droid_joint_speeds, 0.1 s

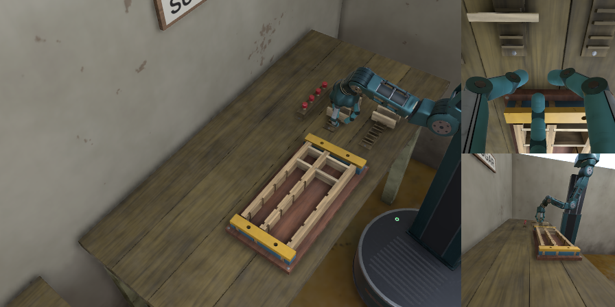R joints 69 11 95 -22 -73 -142, 195 -402 94, 3 0 -100, 27 96 1, 29, tips 0 -23 153, 20 11 153, -20 11 153. Torso joints 842. Base. Camera 1109 301 1260, -34 -55 -77, -80 60 -7

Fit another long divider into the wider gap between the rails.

[0.45, 0.31, -0.54, 0.16, 0.33, -0.34, 0.80, 0.000, 0.000, 0.000, 0.000, 0.000, 0.000, 0.000, 0.000, 0.000, 0.000, 0.000, 0.000, 0.00]
